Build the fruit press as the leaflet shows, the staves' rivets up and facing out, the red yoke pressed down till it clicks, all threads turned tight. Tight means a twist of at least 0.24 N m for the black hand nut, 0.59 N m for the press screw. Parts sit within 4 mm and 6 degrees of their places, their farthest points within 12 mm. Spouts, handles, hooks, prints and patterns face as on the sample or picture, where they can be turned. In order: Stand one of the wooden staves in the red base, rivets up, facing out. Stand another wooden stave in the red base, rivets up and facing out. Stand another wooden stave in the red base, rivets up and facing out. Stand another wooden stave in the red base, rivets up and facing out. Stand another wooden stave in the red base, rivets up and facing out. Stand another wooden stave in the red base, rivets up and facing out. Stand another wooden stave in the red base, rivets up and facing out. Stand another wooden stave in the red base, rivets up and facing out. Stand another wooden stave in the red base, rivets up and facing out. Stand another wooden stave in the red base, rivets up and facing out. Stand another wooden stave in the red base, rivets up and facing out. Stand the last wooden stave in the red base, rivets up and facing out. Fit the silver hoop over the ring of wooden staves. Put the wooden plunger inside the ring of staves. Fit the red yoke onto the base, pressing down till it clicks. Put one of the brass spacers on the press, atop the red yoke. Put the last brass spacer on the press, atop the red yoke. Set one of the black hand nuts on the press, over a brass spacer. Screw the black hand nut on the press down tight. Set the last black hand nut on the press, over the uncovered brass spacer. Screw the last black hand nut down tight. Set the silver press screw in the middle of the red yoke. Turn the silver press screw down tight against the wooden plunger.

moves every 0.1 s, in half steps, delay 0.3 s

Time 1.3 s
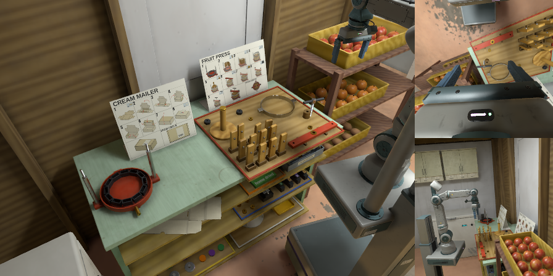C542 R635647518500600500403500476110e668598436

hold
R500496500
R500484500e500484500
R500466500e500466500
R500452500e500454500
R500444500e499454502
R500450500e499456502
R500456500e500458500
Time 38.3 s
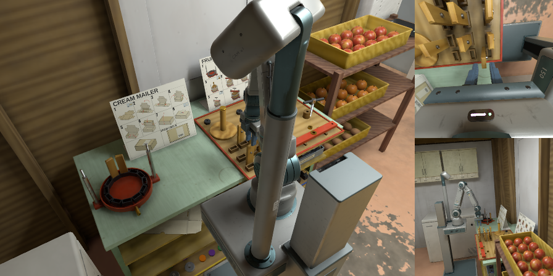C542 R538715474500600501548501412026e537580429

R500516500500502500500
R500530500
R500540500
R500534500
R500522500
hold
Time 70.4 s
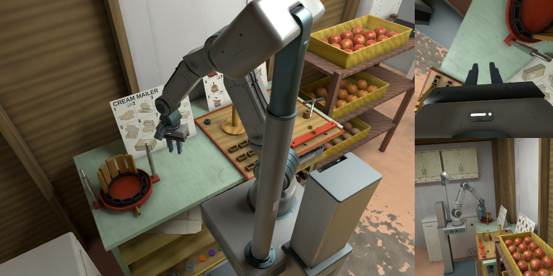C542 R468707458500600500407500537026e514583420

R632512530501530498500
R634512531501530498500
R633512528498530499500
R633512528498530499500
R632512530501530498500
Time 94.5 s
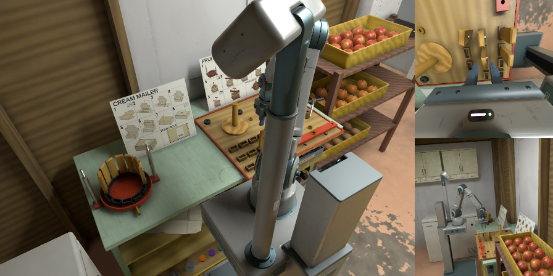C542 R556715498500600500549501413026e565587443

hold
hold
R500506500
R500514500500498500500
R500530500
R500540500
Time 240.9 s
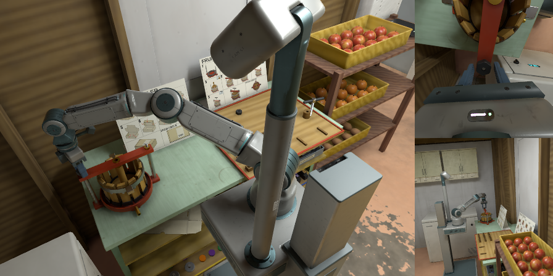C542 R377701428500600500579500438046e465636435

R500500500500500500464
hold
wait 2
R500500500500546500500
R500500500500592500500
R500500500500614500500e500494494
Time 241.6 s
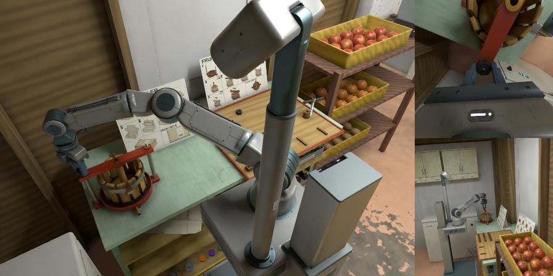C542 R377701429500600500584500446034e465636436

R500500500500614500500
R500500500500616500500
R500500500500616500500
R500500500500616500500
R500500500500614500500e501492492
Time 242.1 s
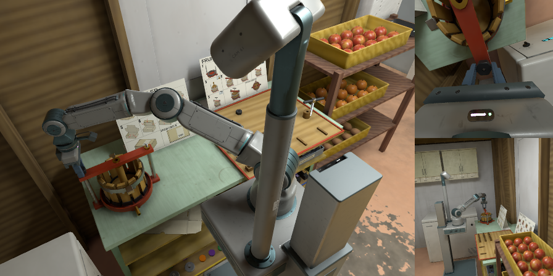C542 R377701429500600500507500400034e465634433

R500500500500614500500
R500500500500612500500
R500500500500598500500
R500500500500580500500
R500498500500570500500
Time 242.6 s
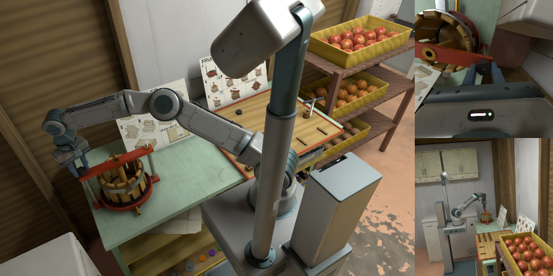C542 R377701428500600500419500442034e465631430

R500498500500570500500
R500498500500570500500e500496496
R500498500500570500500
R500498500500568500500
R500498500500568500500
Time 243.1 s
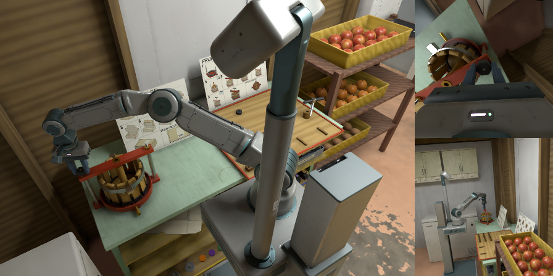C542 R377701428500600500400500505034e465629428

R500498500500570500500
R500498500500568500500
R500500500500490500500
hold
hold
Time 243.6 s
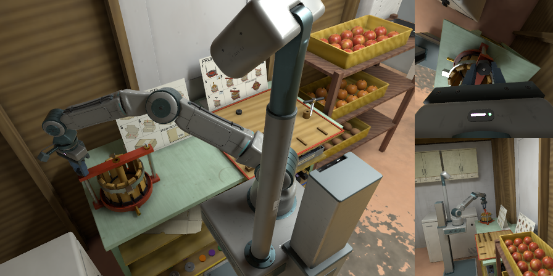C542 R377701428500600500419500559034e465628425

hold
hold
R502500501500502500500
R502500501500508500510
R502500501500508500500
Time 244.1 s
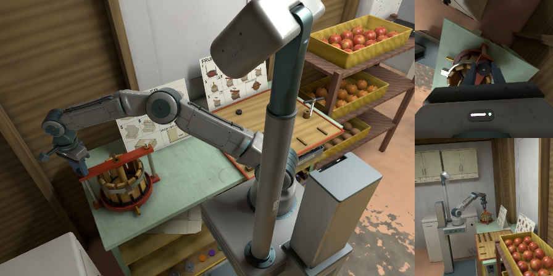C542 R377701428500600500412500547034e464628426

hold
R500500500500502500500
hold
hold
R500492500
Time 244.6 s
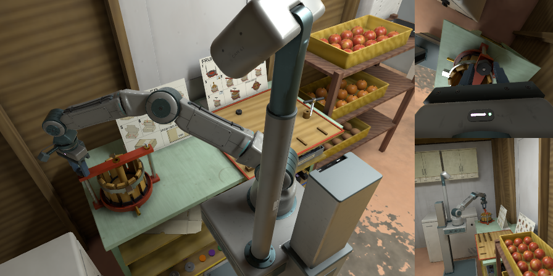C542 R377701428500600500414500551044e465628426

R502482501
R511464509500498500500
R524454521500494500500
R547458543500490500500
R570474563500488500505e561438551
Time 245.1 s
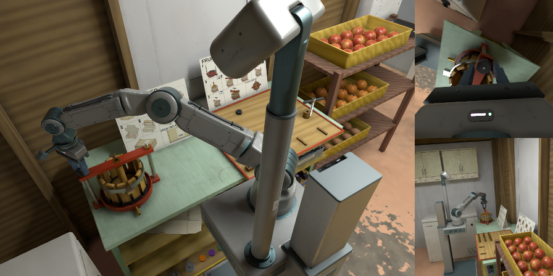C542 R378698429500600500414500551044e466626426

R587490578500484500500e575438561
R597502585500480500500
R600508588500480500500
R600510588500480500500
R600510588499480497500
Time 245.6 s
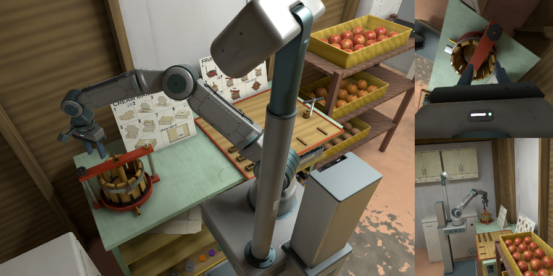C542 R396692445499600500408499539049e482611437

R598512587499480497500e573474545
R597516587500482500500e571480544
R598524587500482500500e568484540
R597530587501482498500e561492536
R595536586501480498500e558500539
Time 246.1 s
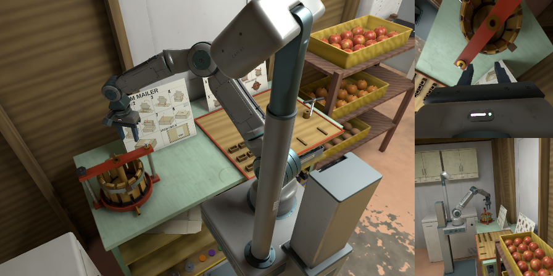C542 R422695468499600500403500522049e501602449

R595540584500480500500
R595540584500482500500
R594540583500482500500
R593540585500482500500
R595542586501482498500e556524542
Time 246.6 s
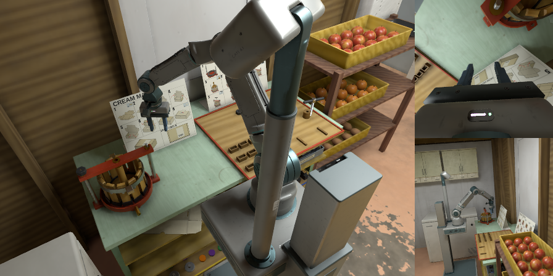C542 R447705490500600500400500505049e517602459

R595540586501482498500
R594540583500480500500
R594538583500480500500
R595540584500482500500
R595540586500482500500e557544540
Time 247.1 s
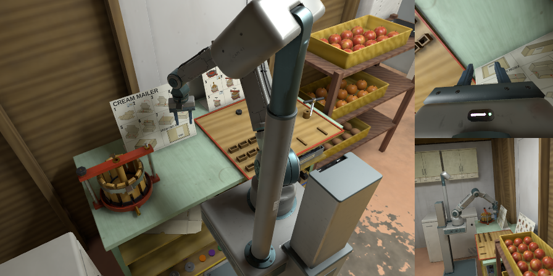C542 R471715512500600500401500488049e531608469

R593540585500482500500e559550541
R593540585500482500500
R593540585500480500500
R593540585502480501500
R595540586503482499500
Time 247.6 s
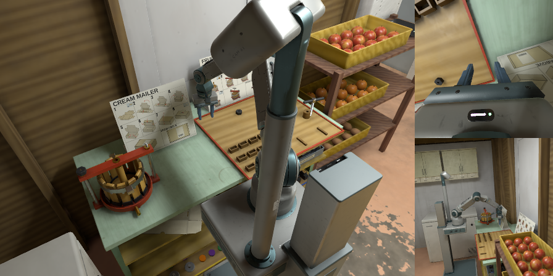C542 R496726535500600499404500472049e545619479

R595540586503482499500e543570528
R593540585500482500500e541580527
R592538583500482500500e531582525
R579534571502484501500e520574521
R561528557502486501500
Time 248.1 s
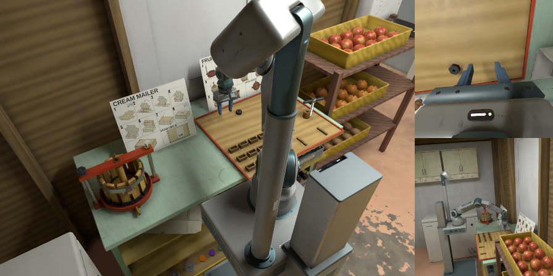C542 R521736557500600500410500456049e557637487

R539516537
R520508521501496498500
R506502507
hold
hold
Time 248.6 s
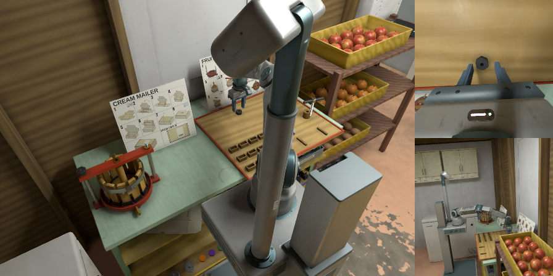C542 R535742569500600500415500447049e559651491

R500498500
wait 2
R500506500
R499514502
R499526502
R499532502
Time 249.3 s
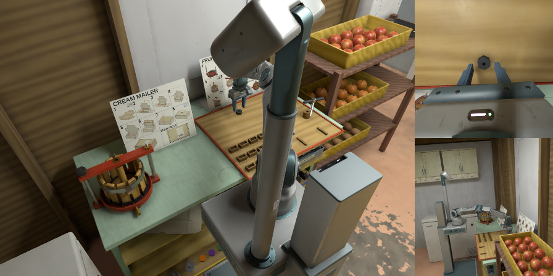C542 R535743570500600500415500447049e559652491

R500528500
R500518500
R500506500
hold
hold
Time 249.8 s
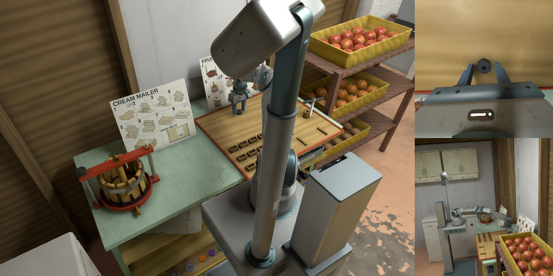C542 R535749570500600500415500447049e558656492

R500500500500500500460
R500500500500500500460
R500500500500500500464
hold
hold
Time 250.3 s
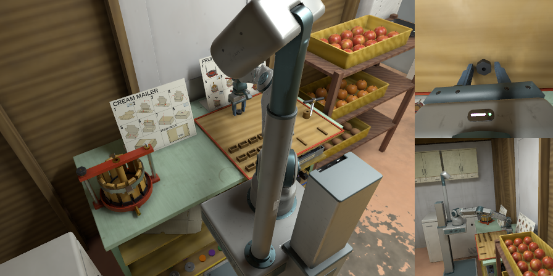C542 R535749570500600500415500447034e558656492

hold
R501492498
R501480498
R497456497500496500500
R489436489500490500500
R473426472500476500500
R456428450500462500500e518422477
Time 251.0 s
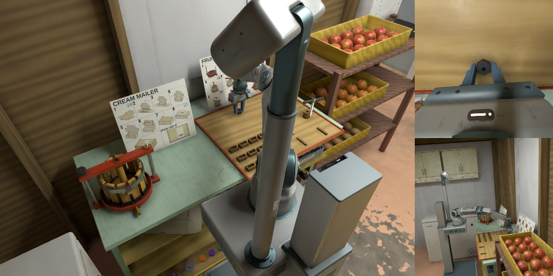C542 R535745569500600500416500446034e558653491

R437440431499446502500
R425452418499434502500
R418460410498428499500
R416462410498426499500
R418462410498426499500e494454478
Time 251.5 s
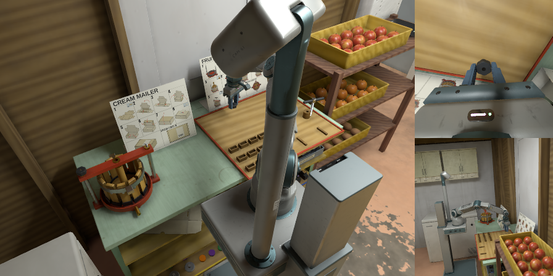C542 R522729556500600501442500418034e561634485

R418462410498426499500e493460480
R418462410500426500500e489464480
R416462410499426502500e483466482
R418462410497428501500e480472485
R417460412498428499500e477476488
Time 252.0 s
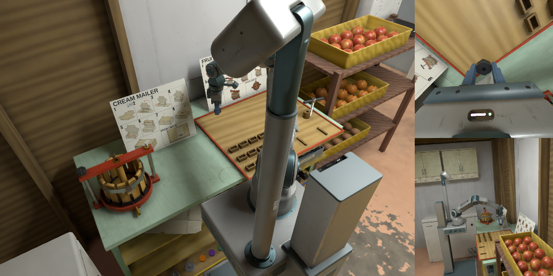C542 R501719533500600501506500400034e559621479

R417462412500428500500e471482491
R416462410500426500500e469484492
R418462410498426499500e465488495
R418462410498426499500e460492497
R418462410497428501500e458496498
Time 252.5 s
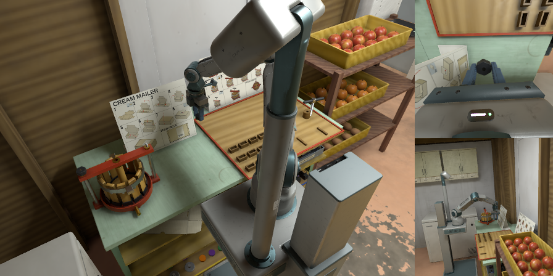C542 R481710512500600500561500421034e554615476

R418462410499428502500e453500498
R417462412500426500500e447502498
R417462412500426500500e440506499
R415460412500428500500e436508498
R417464412499428502500
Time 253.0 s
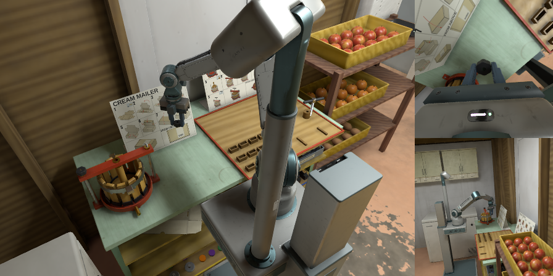C542 R457699486500600500598500482034e540613475

R424474417499432502500
R434488428500440500500
R452510448500458500500
R470526468497474501500
R486526488499488502500
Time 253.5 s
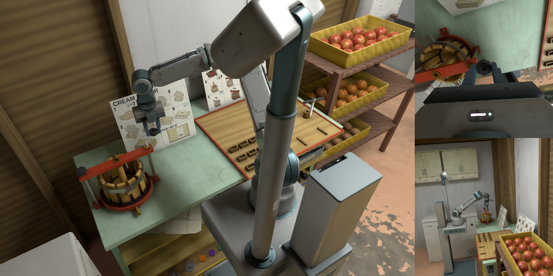C542 R437691465500600500590500543034e523616474

R495518496500496500500
hold
hold
R502500501
hold
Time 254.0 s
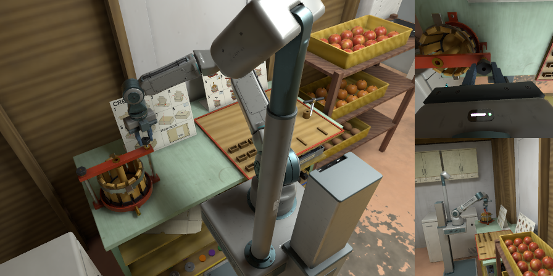C542 R432696460500600500584500554034e517619474

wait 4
R500500500501500503500
R500504500
R500506500
R500508500
R500500500
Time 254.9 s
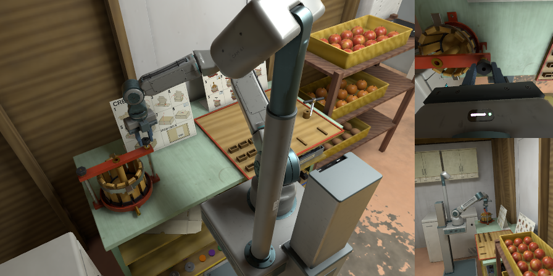C542 R433696460499600500584501554034e518619474

hold
hold
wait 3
R500500500500546500500
R500500500500590500500
R499500502500612500500e492466471
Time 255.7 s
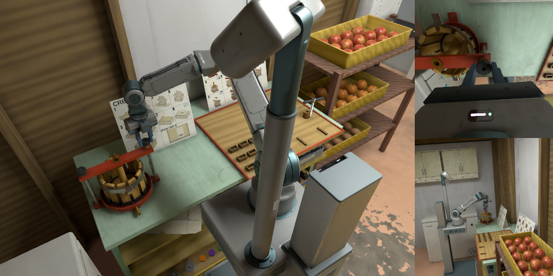C542 R432697460499600500584501554034e518619474

R499500502500612500500
R499500502500614500500
R499500502500614500500e489466468
R499500502500614500500
R499500502500614500500e489472469
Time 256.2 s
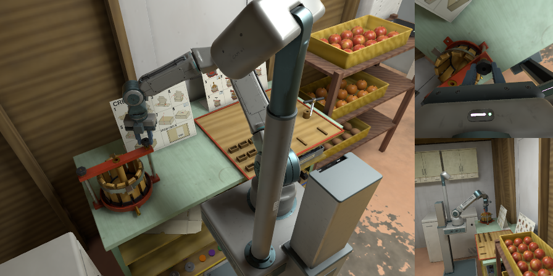C542 R432697460500600500597500476034e516611467

R499500502500614500500
R499500502500614500500
R501500503500612500500e488476465
R501500503500606500500
R501500503500568500500
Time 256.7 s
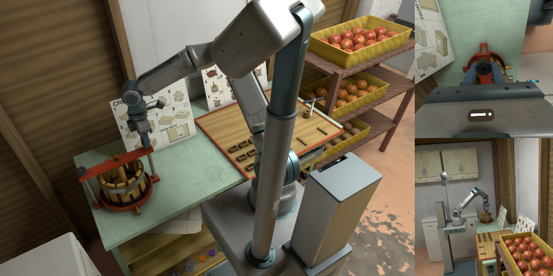C542 R432697460500600500539500408034e513605460

R502500501500528500512
hold
R500498500
hold
hold
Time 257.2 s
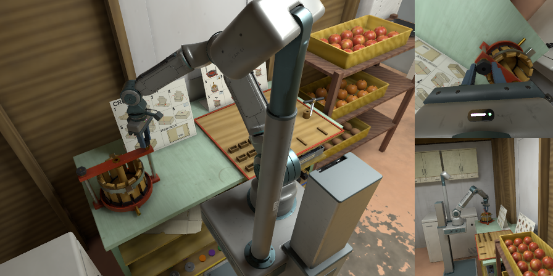C542 R432697461500600500469500405046e511600453

hold
R504502491
R508502480502500501500
R518502473
R525500471
R516500461e510488491
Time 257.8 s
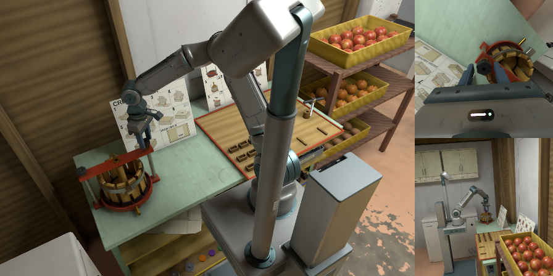C542 R432697460500600500469500405046e511600453

R499500454
R478500459499498502500
R465500469
R455500488
R453500509
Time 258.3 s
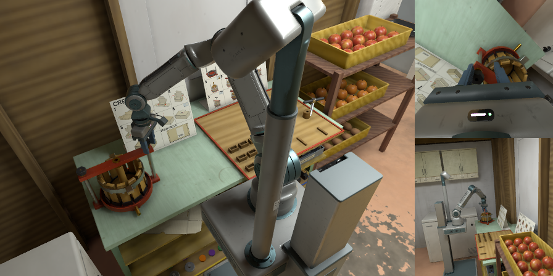C542 R436698451501600500469501405046e512596449

R459500522
R466500525
R481500537
R497500544
R516500545
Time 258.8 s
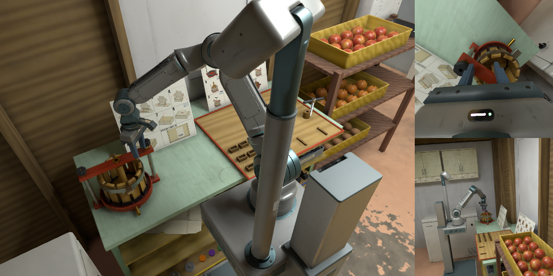C542 R426698449500600500470500405045e505601451

R529500535
R544500518
R549500496
R542500482
R536500480
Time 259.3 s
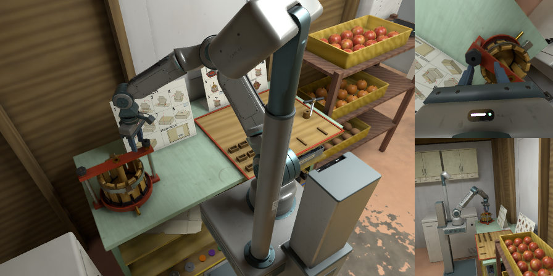C542 R427698459499600500470500405046e508601453

R524500467e515486491
R511500457
R489500452
R473500459
R461500478
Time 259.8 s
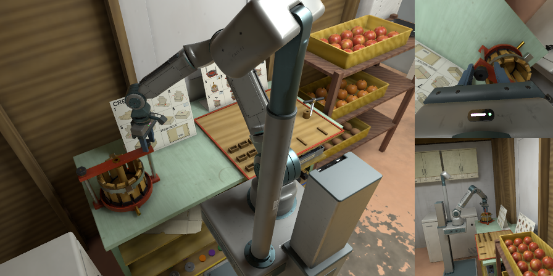C542 R437699455500600501469501405046e513597451

R455500499
R455500514
R461500521
R472500532
R485500542
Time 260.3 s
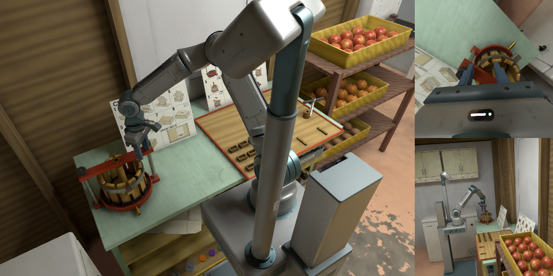C542 R430699448500600500470500405046e508598449

R503502546
R519500542
R536502528
R546500510
R549500492
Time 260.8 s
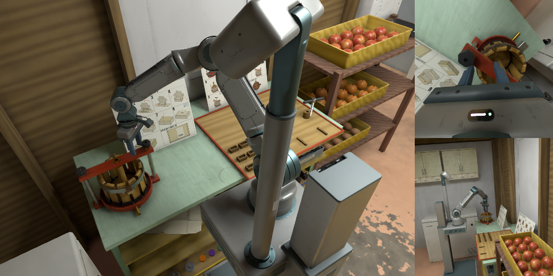C542 R424699456499600500470500404046e505603453

R540500482e528482496
R532502474
R519502463
R504502454
R485502453
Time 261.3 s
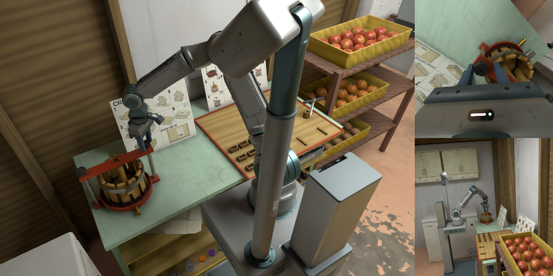C542 R434700458499600501470501405046e513598452

R470502468
R458502485
R455500505
R456500517
R464500524
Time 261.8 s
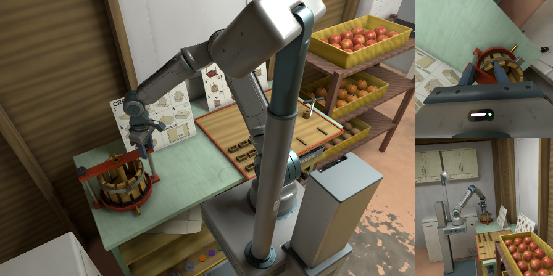C542 R433700448500600500469500405046e509598449

R475500535
R491502544
R508502549
R522500546
R533500541
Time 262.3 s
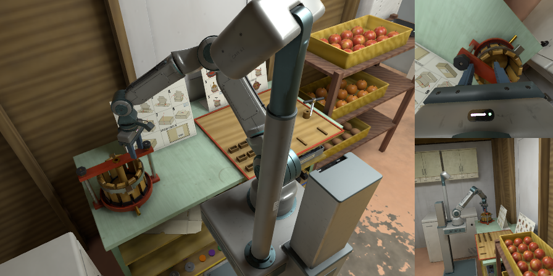C542 R424700452500600500470500405046e504603452

R543502526e529492509
R542500504
R523500490
hold
hold
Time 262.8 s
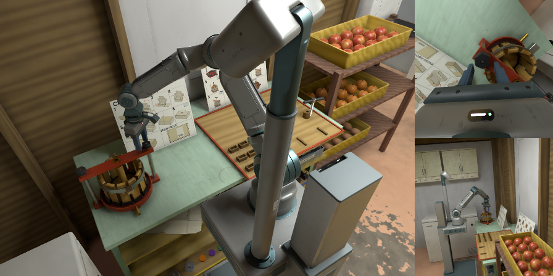C542 R430701462499600500470500405046e510602455

hold
hold
hold
hold
R502500501500500500460
